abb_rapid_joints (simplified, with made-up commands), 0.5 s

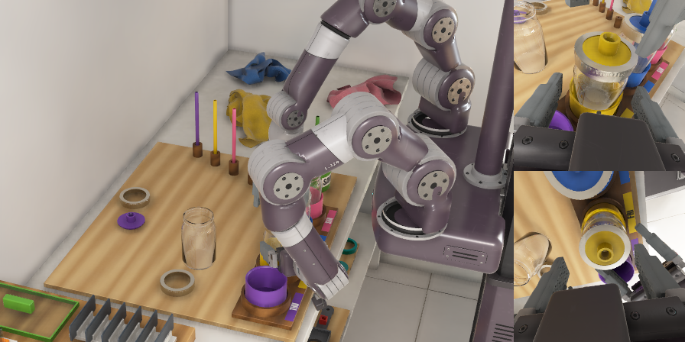R joints -44 23 27 97 -1 31 140, 343 80 193, 3 2 -100, -99 10 -2, 86. L joints 36 47 54 109 -80 -73 -32, 315 114 119, 54 -77 -34, -82 -58 -1, 90. Torso joints 742. Base. Camera -24 1515 1211, 24 -81 -53, -96 -29 2
T_ROB_R: MoveAbsJ [-43.8,23.2,26.8,97.3,-0.6,30.8,140.0], v10, fine, tool0;
T_ROB_R: g_MoveTo 85.7;
T_ROB_L: MoveAbsJ [35.7,47.3,53.6,108.7,-80.0,-72.6,-31.8], v10, fine, tool0;
T_ROB_L: g_MoveTo 90.4;
Set_torso [741.9];
Set_base [0.0,0.0,0.0];

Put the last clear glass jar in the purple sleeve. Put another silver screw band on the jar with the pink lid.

T_ROB_R: MoveAbsJ [-31.9,25.2,26.3,93.0,-1.1,23.7,108.3], v300, fine, tool0;
T_ROB_R: g_MoveTo 91.6;
T_ROB_L: MoveAbsJ [40.1,25.8,46.9,126.9,-82.6,-66.7,-27.0], v200, fine, tool0;
Set_base [-0.2,-0.1,0.0];
